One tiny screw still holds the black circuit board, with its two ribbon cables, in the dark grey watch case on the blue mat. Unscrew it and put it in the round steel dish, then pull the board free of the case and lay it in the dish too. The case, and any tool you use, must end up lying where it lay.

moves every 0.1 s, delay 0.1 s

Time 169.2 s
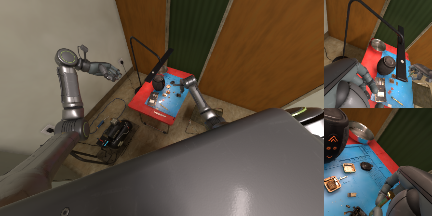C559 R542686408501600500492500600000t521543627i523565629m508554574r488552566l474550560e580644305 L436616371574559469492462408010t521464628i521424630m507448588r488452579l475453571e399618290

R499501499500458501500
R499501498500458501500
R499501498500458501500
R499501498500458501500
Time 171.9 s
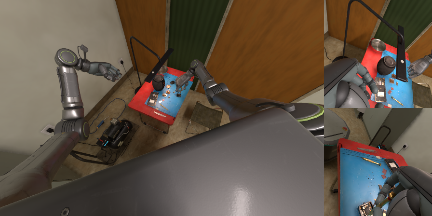C559 R541686406500600501409500458000t521543627i523565629m508554574r488552566l474550560e575617341 L436616371574559469492462408010t521464628i521424630m507448588r488452579l475453571e399618290

R500495499
R500493499500501500500
R500489499500508500500t502507497i500494497
R500487499500516500500t502504498i500496498
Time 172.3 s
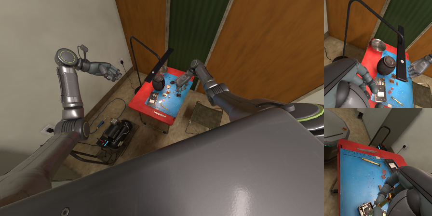C559 R541685406500600500409500458000t521543628i523565629m508554574r488552566l474550560e576617340 L436616370574559469492462408010t521464628i521424630m507448588r488452579l475453571e399618289

R501489499500528500500
R501493498500537500500t501504498
R501496498500545501500t500505498
R502498498500550501500t500507497i500494497
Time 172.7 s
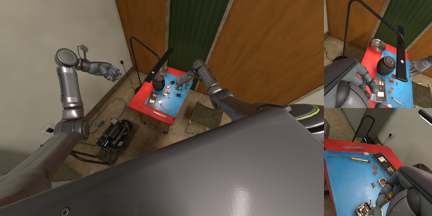C559 R541683406501600500401501486000t522543628i523565629m508554574r488552566l474550560e582622334 L436616370574559469492462408010t521464628i521424630m507448588r488452579l475453571e399618289

R502498499501553501500i501493497
R502498499501553501500t501509496
R501498499501553501500t502510495i502491495
R501498499501552501500
